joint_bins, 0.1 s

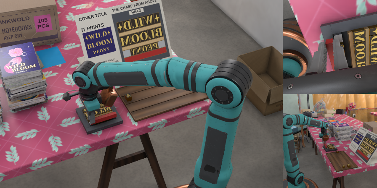R joints -39 -8 120 0 68 128, 444 309 67, 0 0 -100, 100 2 0, 13. Camera -857 647 1378, 69 -29 -66, -40 -92 -1

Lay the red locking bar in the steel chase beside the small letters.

128 129 130 128 126 128 19
